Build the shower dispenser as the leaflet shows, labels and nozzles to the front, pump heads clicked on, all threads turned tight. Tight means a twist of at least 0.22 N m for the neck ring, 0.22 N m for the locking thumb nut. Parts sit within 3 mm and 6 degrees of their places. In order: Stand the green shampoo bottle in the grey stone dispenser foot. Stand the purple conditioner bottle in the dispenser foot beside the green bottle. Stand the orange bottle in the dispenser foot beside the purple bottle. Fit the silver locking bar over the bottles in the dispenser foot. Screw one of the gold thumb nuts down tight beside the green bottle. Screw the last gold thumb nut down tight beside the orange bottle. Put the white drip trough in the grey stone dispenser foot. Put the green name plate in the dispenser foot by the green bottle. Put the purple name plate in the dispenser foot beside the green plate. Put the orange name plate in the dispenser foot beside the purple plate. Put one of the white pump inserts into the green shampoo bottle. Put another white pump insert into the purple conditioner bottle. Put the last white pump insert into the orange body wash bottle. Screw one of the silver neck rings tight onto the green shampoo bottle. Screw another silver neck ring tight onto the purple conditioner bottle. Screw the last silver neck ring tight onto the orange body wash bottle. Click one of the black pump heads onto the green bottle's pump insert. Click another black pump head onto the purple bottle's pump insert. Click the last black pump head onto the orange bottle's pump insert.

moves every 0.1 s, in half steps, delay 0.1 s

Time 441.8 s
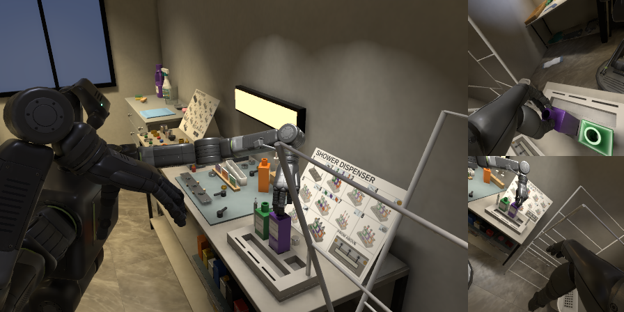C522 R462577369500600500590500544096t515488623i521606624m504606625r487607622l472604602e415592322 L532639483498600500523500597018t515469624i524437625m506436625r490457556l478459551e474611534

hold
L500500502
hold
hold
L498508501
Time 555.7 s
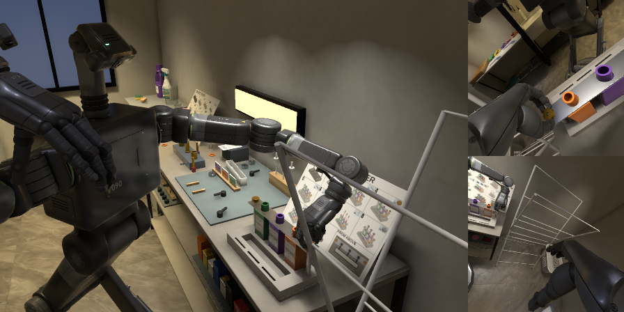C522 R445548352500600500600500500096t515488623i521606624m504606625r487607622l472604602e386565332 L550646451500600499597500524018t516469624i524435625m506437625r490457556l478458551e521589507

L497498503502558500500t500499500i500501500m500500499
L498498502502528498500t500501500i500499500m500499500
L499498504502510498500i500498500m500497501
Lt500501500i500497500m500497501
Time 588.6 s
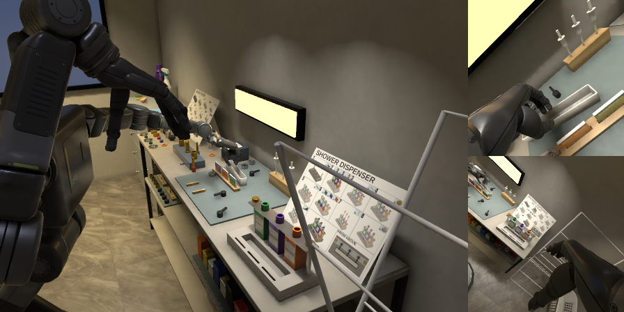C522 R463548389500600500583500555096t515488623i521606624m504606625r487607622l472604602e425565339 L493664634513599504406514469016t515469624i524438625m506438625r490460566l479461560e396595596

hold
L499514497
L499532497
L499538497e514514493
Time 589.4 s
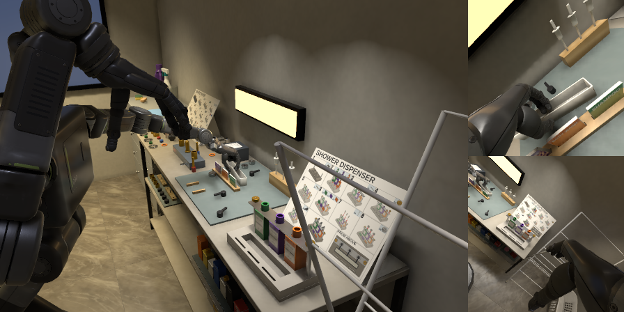C522 R463548389500600500583500555096t515488623i521606624m504606625r487607622l472604602e425565339 L492672633513599504406514468016t515469624i524438625m506438625r490460566l479461560e398598594

Lt500498500i500502500m500502500
Lt500496500i500504500m500504500
Li500505500m500504500
Lt500497500i500505500m500505500
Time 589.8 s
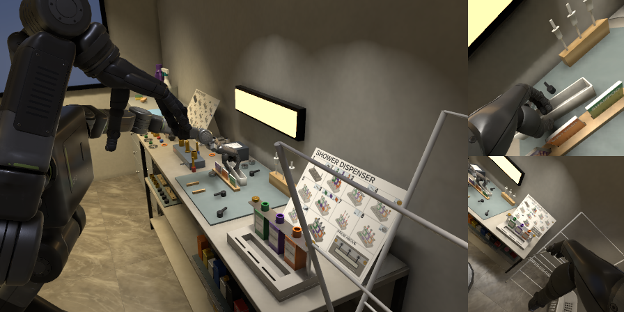C522 R463548389500600500583500555096t515488623i521606624m504606625r487607622l472604602e425565339 L493672633513599504406514468009t515466624i524441625m506441625r490460566l479461560e398598594

Lt500497500i500505500m500505500
Lt500497500i500505500m500505500
Lt500497500i500505500m500505500
Lt500497501i500504500m500504500
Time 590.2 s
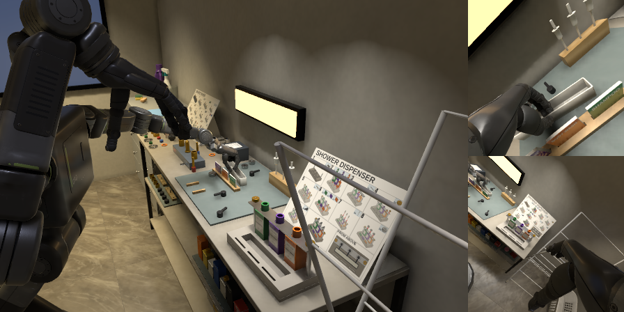C522 R463548389500600500583500555096t515488623i521606624m504606625r487607622l472604602e425565339 L493672633513599504406514469001t515463624i524447626m506447626r490460566l479461560e398598594

Lt500497499i499502499m500501499
Lt501489496i498505498m500504497r500500498l500500498
Lt502482492i498508496m499507495r500500497
Lt502482492i498509496m499509495r500500497l501500497
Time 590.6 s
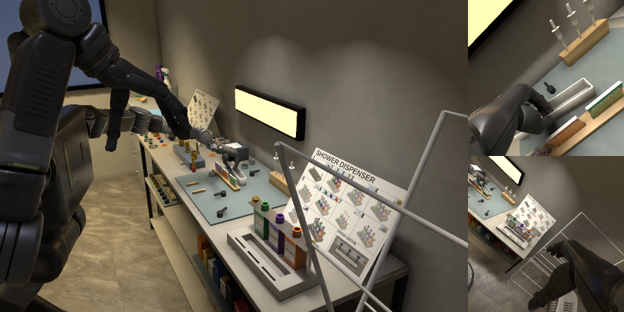C522 R463548389500600500583500555096t515488623i521606624m504606625r487607622l472604602e425565339 L493672633513599504406514469000t515461624i523448626m506447625r490460564l479461558e398598594

L500496500t502482493i498510496m499510495r500500497
L500484500r500500497l501499497
L498470499r500500497
L498466499r500500497l500500498
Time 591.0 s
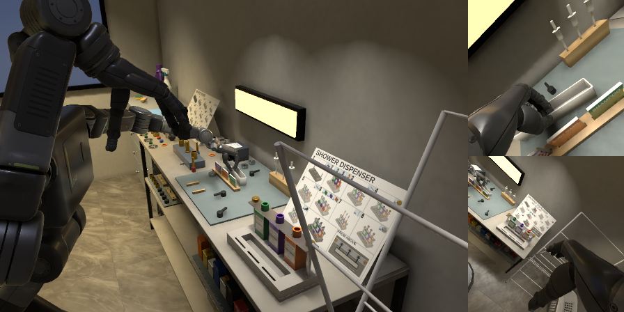C522 R463548389500600500583500555096t515488623i521606624m504606625r487607622l472604602e425565339 L493670634513599504406514468000t515461624i524448625m506448625r491460561l479460555e397597595

L498472499r500500497l500500498
L501480498
hold
Lr499499499l500499498
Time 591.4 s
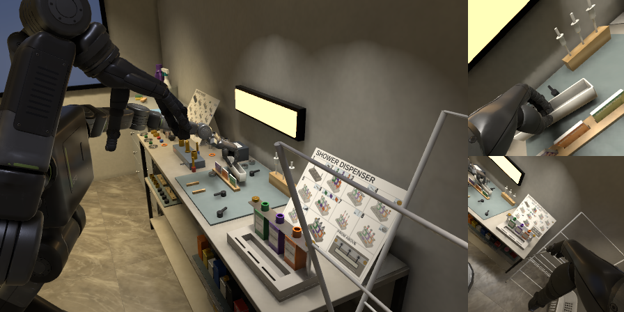C522 R463548389500600500583500555096t515488623i521606624m504606625r487607622l472604602e425565339 L493666633513599504406514469000t515461624i524448625m506448625r491460558l479460553e396595596

hold
L499492497
L498470493m500509496r500499499l500499499
L496446483
L490434455
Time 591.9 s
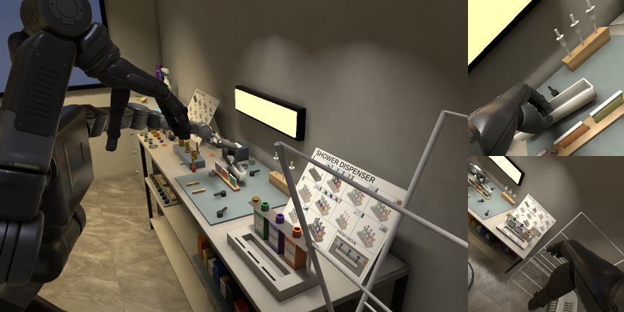C522 R463548389500600500583500555096t515488623i521606624m504606625r487607622l472604602e425565339 L493662633513599504406514468000t515461624i524448625m507448625r490459557l478459551e394592597

L483438422501498498500r500498499
L481448402501496496500
L479460390501496496500
L480466389501496498500
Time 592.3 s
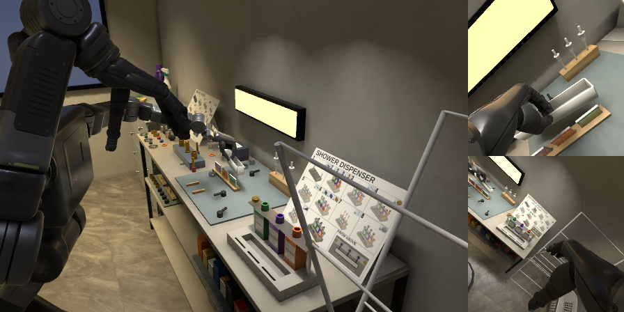C522 R463548389500600500583500555096t515488623i521606624m504606625r487607622l472604602e425565339 L489651616515599506407516467000t515461624i524448625m507448625r490457556l478458551e383586601

L480468389501496498500
L480468389
L481468391501498498500
L484470388501496498500
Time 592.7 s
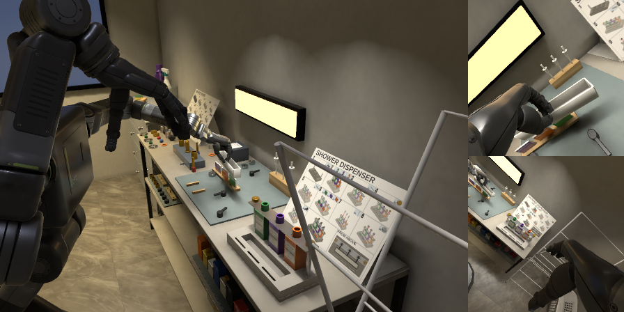C522 R463548389500600500583500555096t515488623i521606624m504606625r487607622l472604602e425565339 L485644593517598507408518465000t515461624i524448625m507448625r490457556l478458550e380585601

L487472387501496498500e525500497
L491474387501496498500e542504493
L498476387501498498500e553506491
L502480387501498498500
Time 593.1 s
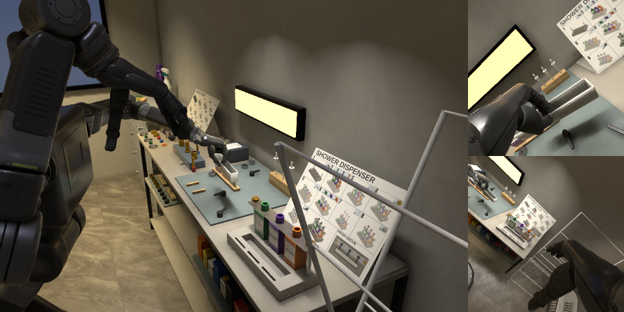C522 R463548389500600500583500555096t515488623i521606624m504606625r487607622l472604602e425565339 L482638569519598509410521462000t515461624i524448625m507448625r490457556l478458550e387586600

L506482386501496498500
L513486385501496496500
L518492389501496498500t503482493m498510494
L525494389501496498500e605522443
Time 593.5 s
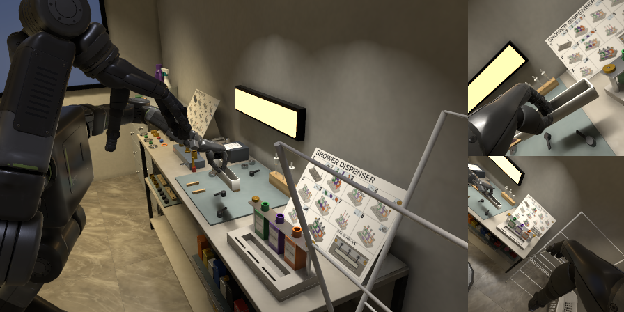C522 R463548389500600500583500555096t515488623i521606624m504606625r487607622l472604602e425565339 L485635545521597510411524460000t515461624i524448625m507448625r490457556l478458550e407591592

L530496391501496496500e605516430
L535498389e601518420
L538502394501498496500e591520411
L543504397501496496500e584516407
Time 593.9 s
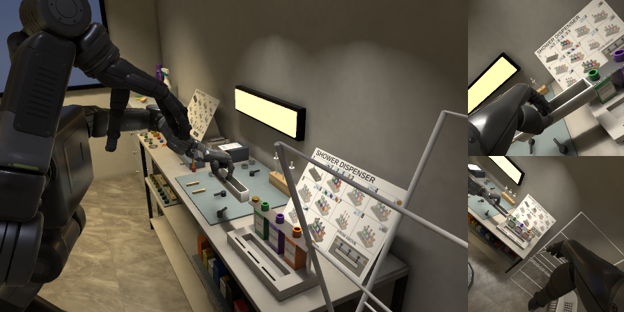C522 R463548388500600500583500555096t515488623i521606624m504606625r487607622l472604602e425565339 L492635522523597512413525458000t515461624i524448625m506448625r490457556l478458550e428595576

L546506400501496496500e575514403
L548506401501496496500e563512400
L548508401e554510397
L548510401501498496500e547510394
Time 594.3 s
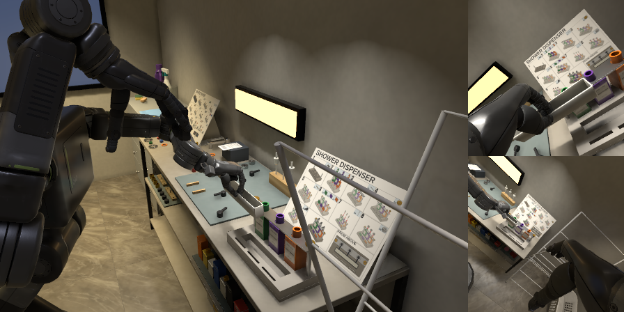C522 R463548388500600500583500555096t515488623i521606624m504606625r487607622l472604602e425565339 L502636500524596514415528456000t515461624i524448625m506448625r490457556l478458550e442597554

L547516403500496496500e538510393
L543532409500496496500e526516396
L538552420500498496500e513526402
L527578444e500538425
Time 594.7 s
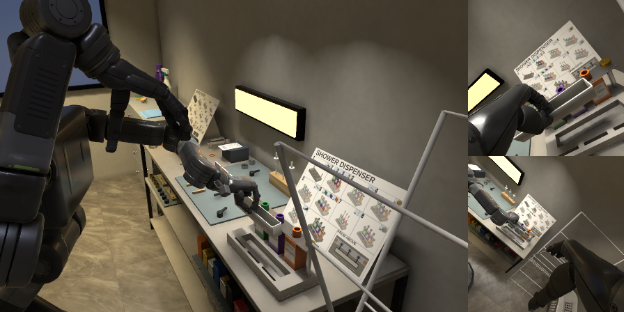C522 R463548388500600500583500555096t515488623i521606624m504606625r487607622l472604602e425565339 L512642479526595515416530454000t515461624i524448625m506448625r490457556l478458550e448601532

L517592468e493542448
L506584490499500497500
L500564500
L498534506
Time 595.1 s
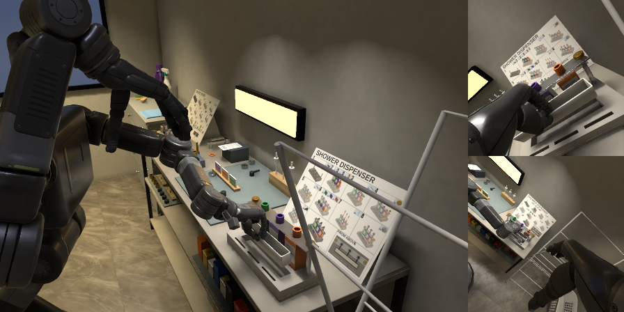C522 R463548388500600500583500555096t515488623i521606624m504606625r487607622l472604602e426565340 L516660473527595515417531453000t515461624i524448625m506448625r490457556l478458550e447609524

L497510503
hold
L497498501
Lm499509496
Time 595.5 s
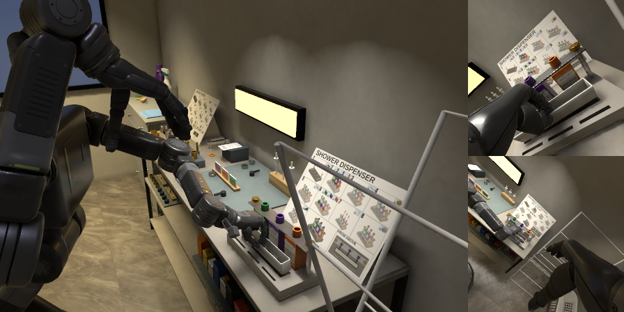C522 R463548388500600500583500555096t515488623i521606624m504606625r487607622l472604602e426565340 L516663473527595515417531453000t515461624i524448625m506448625r490457556l478458550e446610524

hold
L498498506
hold
hold
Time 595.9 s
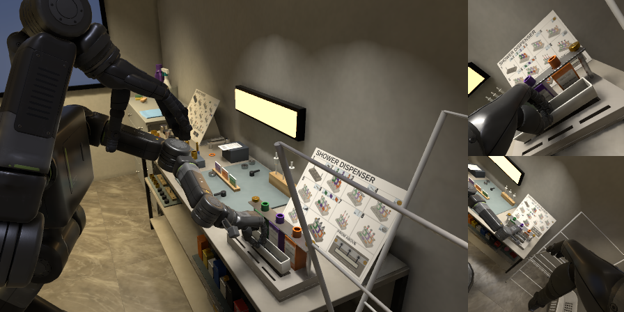C522 R463548388500600500583500555096t515488623i521606624m504606625r487607622l472604602e426565340 L516663473527595515417531453000t515461624i524448625m506448626r490457556l478458550e446610525

hold
L497502503505500498500
L495508502508502497500
L494510500
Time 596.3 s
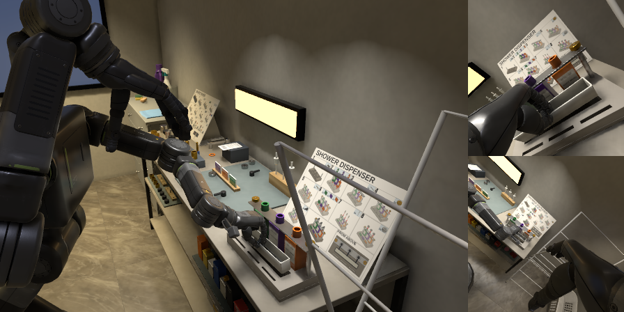C522 R463548388500600500583500555096t515488623i521606624m504606625r487607622l472604602e426565340 L515664473528595517417532454000t515461624i524448625m506448626r490457556l478458550e446610524

L496508500502502501500
L501504503497500507500
L504502506494500515500
L506498507491500516500
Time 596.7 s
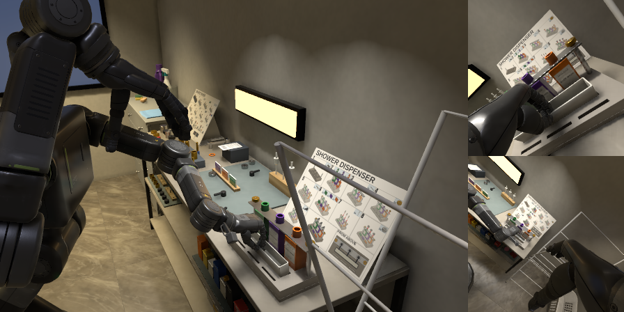C522 R463548388500600500583500555096t515488623i521606624m504606625r487607622l472604602e426565340 L515666473525595517416530455000t515461624i524448625m506448626r490457556l478458550e446611524

L506498507491500516500
L504498506
L499498502497500503500
hold
